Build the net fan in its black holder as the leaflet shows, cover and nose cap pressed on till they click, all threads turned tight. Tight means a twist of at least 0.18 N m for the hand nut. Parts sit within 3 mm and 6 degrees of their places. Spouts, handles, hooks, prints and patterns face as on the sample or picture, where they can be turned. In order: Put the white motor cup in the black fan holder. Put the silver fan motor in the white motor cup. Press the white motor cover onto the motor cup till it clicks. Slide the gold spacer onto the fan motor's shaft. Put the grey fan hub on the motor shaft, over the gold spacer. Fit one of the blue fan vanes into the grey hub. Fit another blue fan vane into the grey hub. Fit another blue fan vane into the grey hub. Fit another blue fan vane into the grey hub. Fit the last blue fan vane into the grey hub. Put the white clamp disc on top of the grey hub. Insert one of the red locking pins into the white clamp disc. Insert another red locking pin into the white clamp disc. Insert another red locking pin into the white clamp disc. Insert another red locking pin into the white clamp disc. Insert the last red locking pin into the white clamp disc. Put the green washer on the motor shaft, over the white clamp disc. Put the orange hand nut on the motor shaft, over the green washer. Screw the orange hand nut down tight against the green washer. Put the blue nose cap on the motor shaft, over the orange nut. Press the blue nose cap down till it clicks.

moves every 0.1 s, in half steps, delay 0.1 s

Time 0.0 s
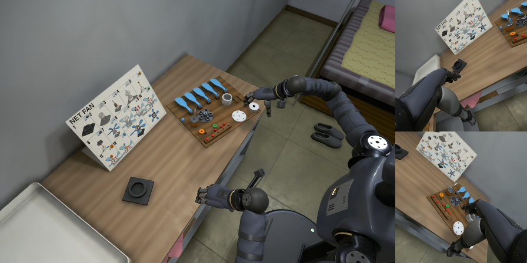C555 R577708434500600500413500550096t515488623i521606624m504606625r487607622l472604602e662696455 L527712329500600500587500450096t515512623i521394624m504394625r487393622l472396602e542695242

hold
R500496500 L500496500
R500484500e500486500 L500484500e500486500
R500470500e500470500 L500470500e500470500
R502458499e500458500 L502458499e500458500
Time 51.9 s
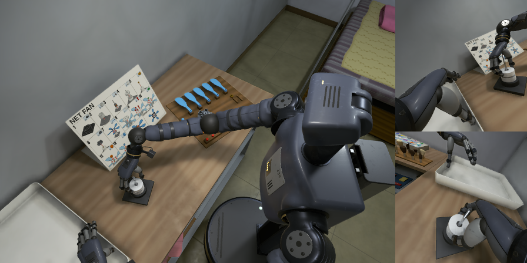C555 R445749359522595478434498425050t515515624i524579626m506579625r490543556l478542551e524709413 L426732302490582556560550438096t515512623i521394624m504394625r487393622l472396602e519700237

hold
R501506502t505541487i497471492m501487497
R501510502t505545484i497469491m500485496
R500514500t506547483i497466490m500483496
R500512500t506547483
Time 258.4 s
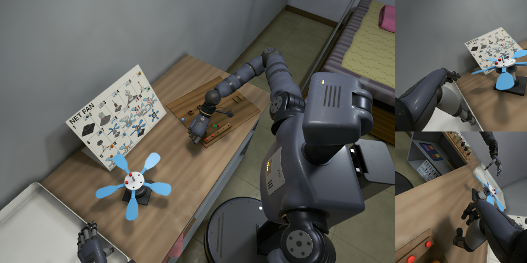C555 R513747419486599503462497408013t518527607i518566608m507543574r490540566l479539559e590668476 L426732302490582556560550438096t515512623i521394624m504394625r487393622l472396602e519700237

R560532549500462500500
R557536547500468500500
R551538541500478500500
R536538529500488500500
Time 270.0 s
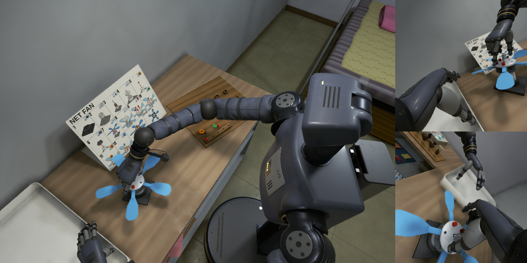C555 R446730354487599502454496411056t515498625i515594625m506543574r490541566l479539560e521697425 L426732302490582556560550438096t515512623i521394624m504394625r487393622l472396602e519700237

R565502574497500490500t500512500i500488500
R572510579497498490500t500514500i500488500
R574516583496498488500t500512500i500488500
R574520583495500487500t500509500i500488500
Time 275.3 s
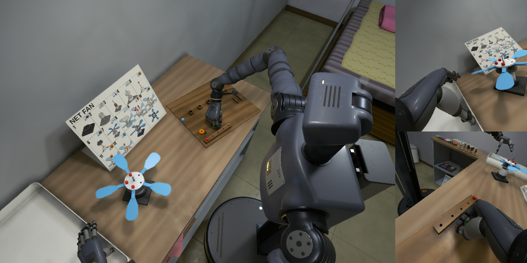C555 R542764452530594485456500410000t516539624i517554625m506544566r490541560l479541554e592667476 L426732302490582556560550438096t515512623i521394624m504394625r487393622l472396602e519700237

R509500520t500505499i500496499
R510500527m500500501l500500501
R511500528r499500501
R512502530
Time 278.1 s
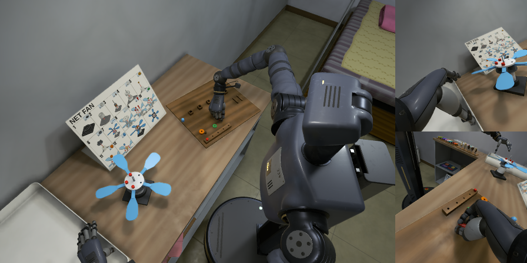C555 R546764464530594485456500410000t515536624i516557625m506544573r490542563l478540557e593666476 L426732302490582556560550438096t515512623i521394624m504394625r487393622l472396602e519700237

hold
Rr500499501l501499501
Rr500499501
hold
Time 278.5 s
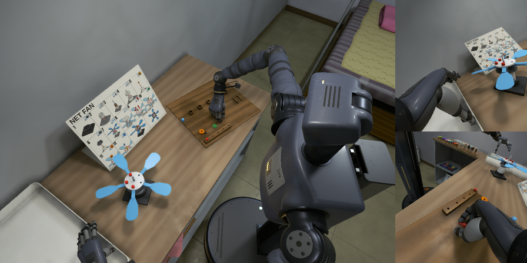C555 R546764464530594485456500410004t515533624i515561625m506544574r490541565l478540559e593666476 L426732302490582556560550438096t515512623i521394624m504394625r487393622l472396602e519700237

R500498500i500501501l500500501
Ri500500501
R500492500i500499500
R500482500
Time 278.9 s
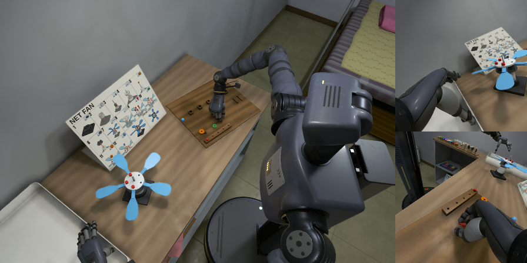C555 R546763464530594485456500410005t515533624i515562626m506544574r490541566l478539560e593666476 L426732302490582556560550438096t515512623i521394624m504394625r487393622l472396602e519700237

R500474500i500499500
R500470500i500499500
R500476500
R500488500
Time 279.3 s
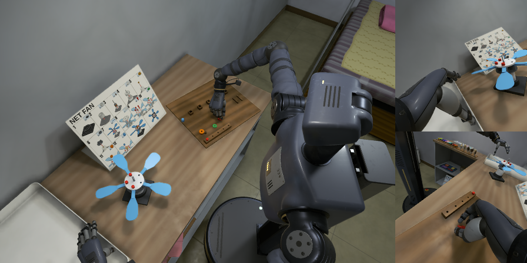C555 R546759464530594485456500410004t515533624i516561626m506544574r490541566l478539560e593661476 L426732302490582556560550438096t515512623i521394624m504394625r487393622l472396602e519700237

hold
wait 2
Rt500495501i499507501
Rt500482503i499522503
Rt500467501i499536500
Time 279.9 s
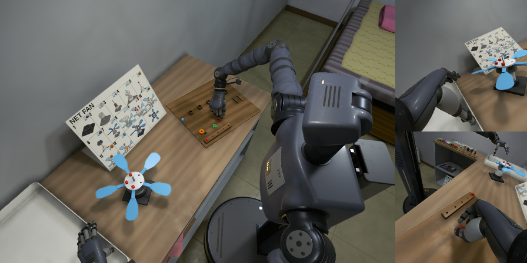C555 R546757464530594485456500410006t515532625i515562626m506544574r490541566l478539560e593660476 L426732302490582556560550438096t515512623i521394624m504394625r487393622l472396602e519700237

Rt500463497i500535496
Rt501473496i501523496
hold
Rt500494499
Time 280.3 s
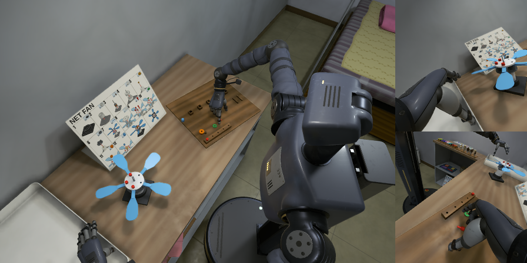C555 R546757464530594485456500410065t515493624i515603625m506544574r490541566l478539560e593660476 L426732302490582556560550438096t515512623i521394624m504394625r487393622l472396602e519700237

hold
Rt500508501i500496501
R497500499499502498500t500514501i500488501
R493500499498504496500t500514501i500488500
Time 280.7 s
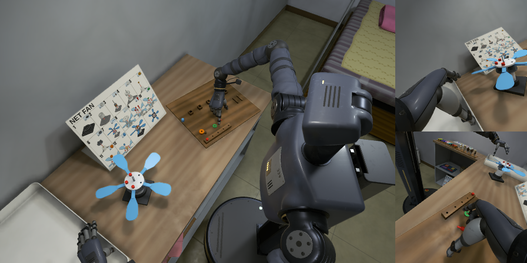C555 R546757464530594485456500410071t515488623i515604624m506544574r490541566l478539560e593660476 L426732302490582556560550438096t515512623i521394624m504394625r488393622l472396602e519700237

R491502500498504496500i500491498
R491502500498506496500i500490487
R493502499497506495500t500501497i501488483
R492500498499506494500t500506493i501490486
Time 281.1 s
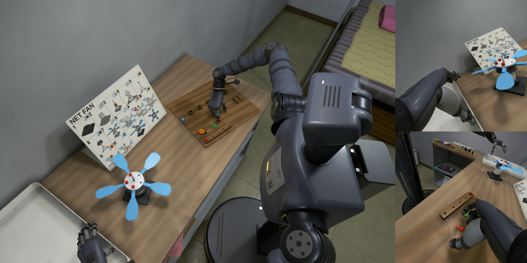C555 R545758464532593482453499411046t515504625i515586622m506544574r490541566l478539560e593662476 L426732302490582556560550438096t515512623i521394624m504394625r487393622l472396602e519700237

R491502500499506494500t501511485i501490494
R491500500498506496500t501510484i501490498
R493502499498506496500t500509489
R493502499498504496500t500509496i500495500
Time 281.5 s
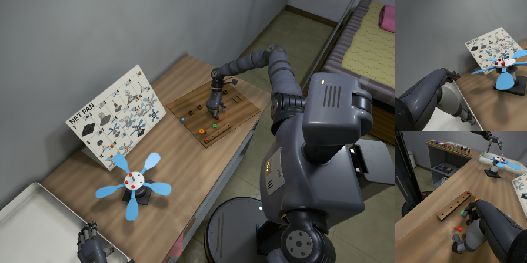C555 R543758464535591480450500413030t516513614i517573608m506544574r490541566l478539560e592665476 L426732302490582556560550438096t515512623i521394624m504394625r487393622l472396602e519700237

Rt501512499i500496500
R497500499t500500499i500499499l501500499
Rt500499499i501497499m500500497r500500498l501500498
Rt500501500i500499501m500500501r500500501l501500500
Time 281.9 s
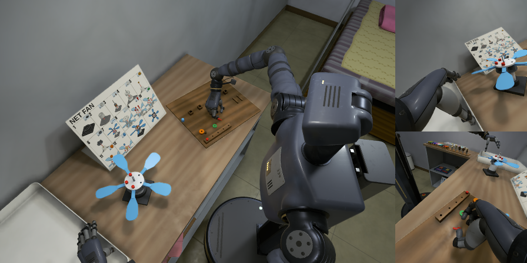C555 R542758464536591478448500415015t517525607i517566607m506544574r490541566l478539560e592667476 L426732302490582556560550438096t515512623i521394624m504394625r487393622l472396602e519700237

Ri500499501m500500501
Rt501504500r500500501
Rt500501500i500499500
Rt500503499i500497499m500500498r500500498l500500498
